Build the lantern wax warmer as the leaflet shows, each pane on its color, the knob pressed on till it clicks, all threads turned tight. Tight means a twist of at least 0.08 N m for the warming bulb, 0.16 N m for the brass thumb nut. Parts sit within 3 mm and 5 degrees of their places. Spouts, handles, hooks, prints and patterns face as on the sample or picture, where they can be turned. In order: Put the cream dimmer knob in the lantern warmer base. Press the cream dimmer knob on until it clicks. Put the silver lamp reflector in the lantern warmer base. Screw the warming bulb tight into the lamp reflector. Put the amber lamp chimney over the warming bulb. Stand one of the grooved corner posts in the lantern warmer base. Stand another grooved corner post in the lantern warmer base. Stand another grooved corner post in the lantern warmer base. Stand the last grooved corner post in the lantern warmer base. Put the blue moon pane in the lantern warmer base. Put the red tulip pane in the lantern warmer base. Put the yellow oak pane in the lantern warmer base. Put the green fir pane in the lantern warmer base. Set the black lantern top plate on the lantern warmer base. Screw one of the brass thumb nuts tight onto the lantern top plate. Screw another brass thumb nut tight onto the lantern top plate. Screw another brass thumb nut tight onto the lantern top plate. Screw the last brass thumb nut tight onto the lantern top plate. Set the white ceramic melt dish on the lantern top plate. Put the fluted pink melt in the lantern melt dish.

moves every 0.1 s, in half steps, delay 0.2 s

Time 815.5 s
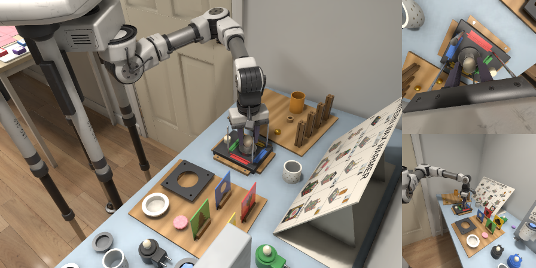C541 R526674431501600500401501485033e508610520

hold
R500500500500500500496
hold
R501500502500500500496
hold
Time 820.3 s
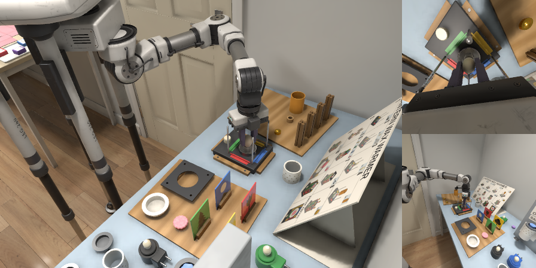C541 R526674431500600500594500535028e509616520

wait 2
R500500500500460500500
R500500500500418500500
R500500500500398500500
R500500500500396500500
R500500500500396500500e500500500
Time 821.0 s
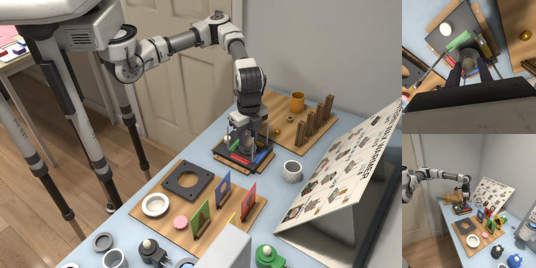C541 R526674431500600500581500559037e509616520

R500500500500396500500
R500500500498396501500
R500500500500396500500
R500500500500396500500
R500500500500396500500
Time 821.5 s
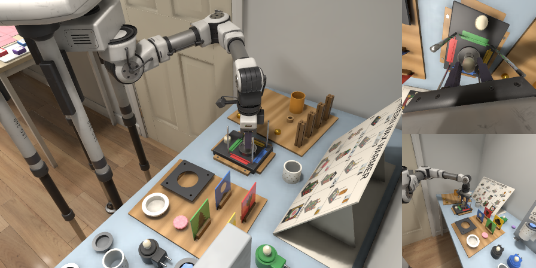C541 R526674431500600500503500600037e508614520

R500500500498396501500
R500500500498396501500e498498504
R500500500500396500500
R500500500500396500500
R500498500500398500500
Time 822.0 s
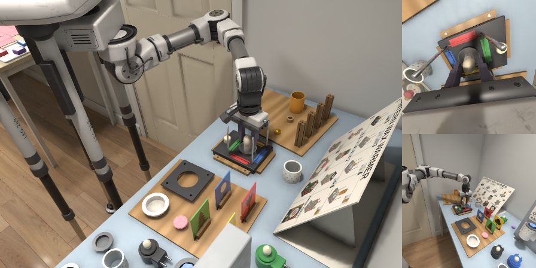C541 R526674431500600500428500570037e508612520

R500500500500404500500
R500500500500436500500
hold
hold
R500500500500500500496
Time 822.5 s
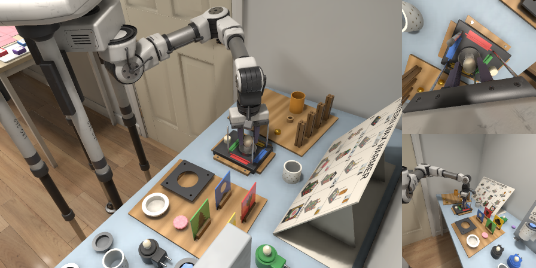C541 R526674431501600500401501487037e508610520

hold
hold
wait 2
R500500500500500500496
hold
R500500500500500500496
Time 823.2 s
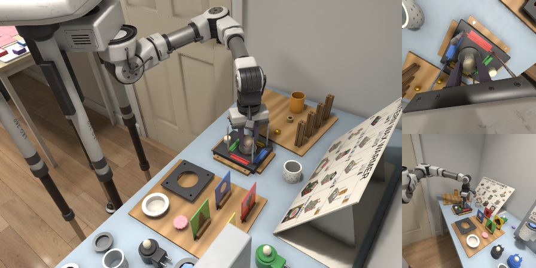C541 R526674431501600500401501485033e508610520

hold
R501500502500500500496
hold
R501500502500500500496
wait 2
R501500502500542500500
R501500502500582500500e501516502
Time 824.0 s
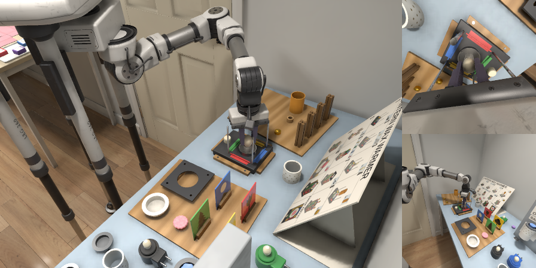C541 R526674431500600500401500485026e508610520

R502500499500604500500
R502500499502606499500
R502500499500606497500
R503500500499606498500
R503500500500606500500
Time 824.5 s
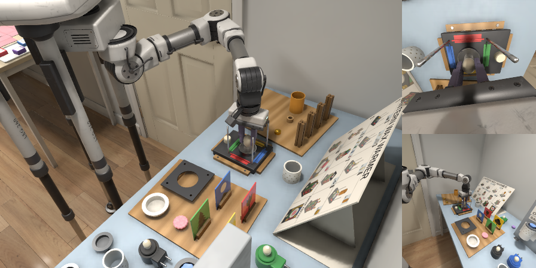C541 R526674431500600500412500547026e508612520

R502500499500606500500
R499500498500608500500
R500500500500608500506
R500500500502606499500
R498500501502606499506
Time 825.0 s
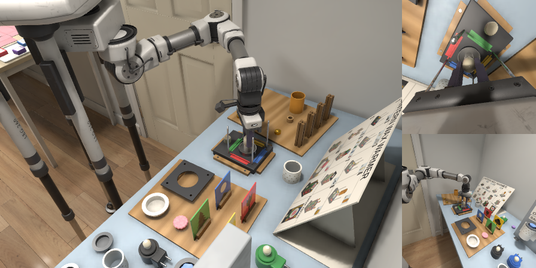C541 R526674431500600499493501600027e508614520

R498500501500606500500
R500500500500600500500
R501500502500566500500
hold
hold
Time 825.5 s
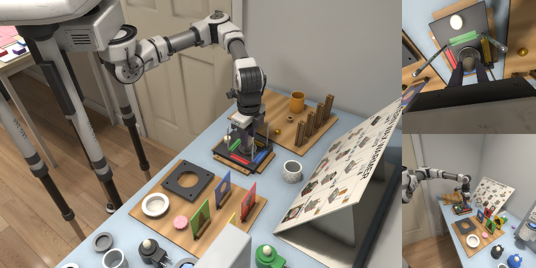C541 R526674431500600500573500569027e508615520

R501500502502502499506
hold
R501500502500500500500
hold
hold
R501500502500518500500e500506500
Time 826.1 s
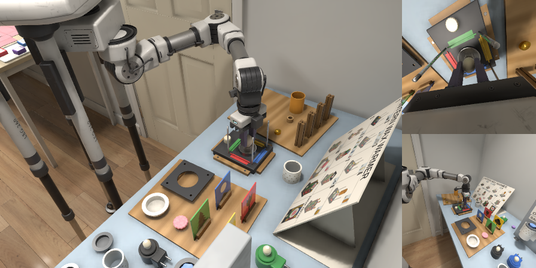C541 R526674431500600500576500565026e508615520

R501500502500536500500
R501500502500530500500
hold
hold
hold
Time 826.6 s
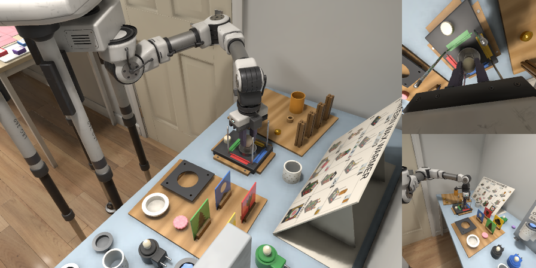C541 R526674431500600499586500551027e508616520

hold
R501500502502520499500
R501500502502538499500
R501500502500532500500
hold
hold
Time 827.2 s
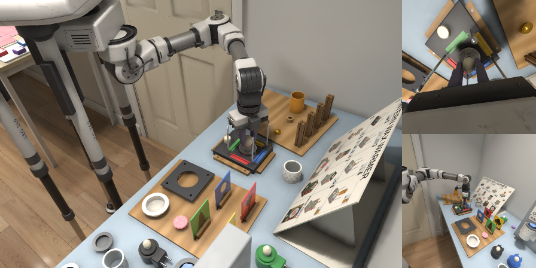C541 R526674431500600500593500537027e509616520

hold
hold
R503500500502500499510
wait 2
R503500500499500498500
hold
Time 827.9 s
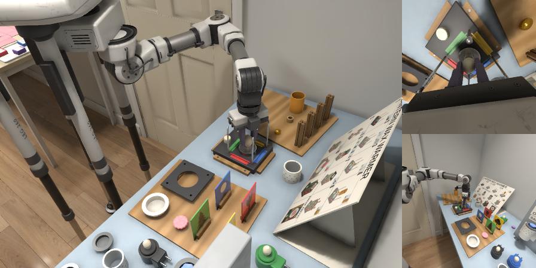C541 R526674431500600500594500535027e509616520

hold
hold
hold
R498500501500460500500
R498500501500418500500
R500500500500398500500
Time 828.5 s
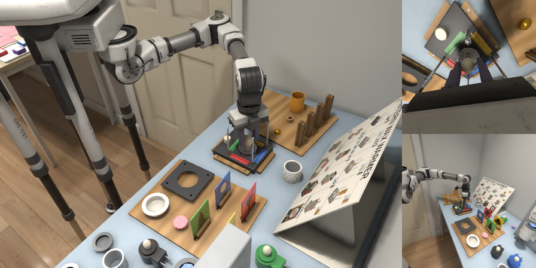C541 R526674431501600500594499535037e508616520

R500500500500396500500e500498500
R500500500498396501500
R500500500498396501500
R500500500500396500500
R500500500501396502500
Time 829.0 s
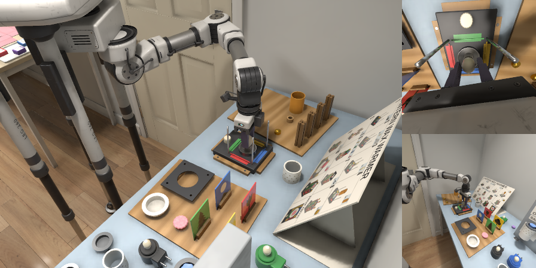C541 R526674431501600500547500588037e508615520

R500500500498396501500e500498497
R500500500498396501500
R500500500500396500500
R500500500500396500500
R500500500500396500500
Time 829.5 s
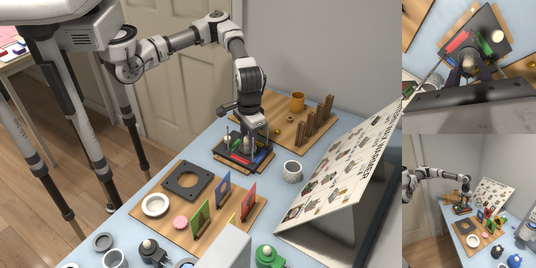C541 R526673431500600500450501587037e508614520

R500500500500396500500
R500500500500398500500e500498500
R500500500498404501500
R500500500498436501500
R500500500500474500500
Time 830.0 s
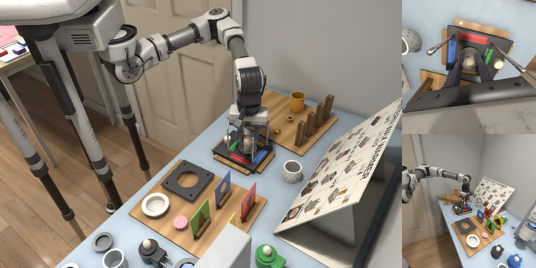C541 R526674431501600500401501513037e508611520

hold
R500500500500500500496
hold
hold
hold
hold
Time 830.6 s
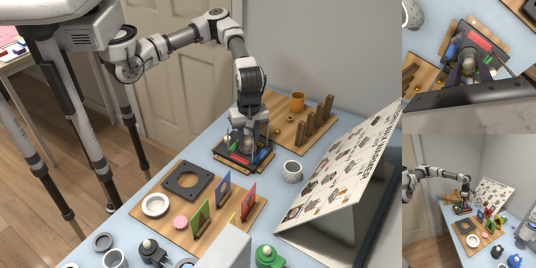C541 R526674431500600500401500485037e508611520

R500500500500502500496
hold
R500500500500500500496
hold
R502500499500500500496
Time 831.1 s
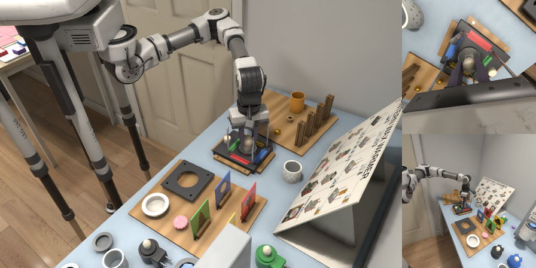C541 R526674431500600500401500486027e508611520

hold
R502500499500500500496
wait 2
R502500499499540498500
R502500499499582498500
R501500502502604499500
R501500502502606499500
R503500500502606499500
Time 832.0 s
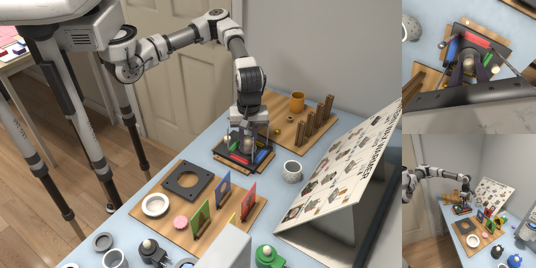C541 R526674431500600499401500512027e508612520

R503500500499606498500
R503500500500606500500
R503500500500608500500
R500500500502608499506
R500500500500608500500
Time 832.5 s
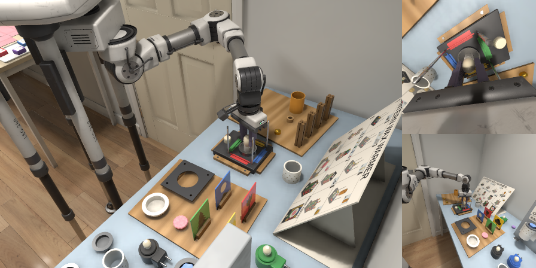C541 R526674431500600500449501586027e508613520

R498500501500606500500
R498500501500606500500
R498500501502606499500
R500500500502600499500e502510499
R501500502500566500500
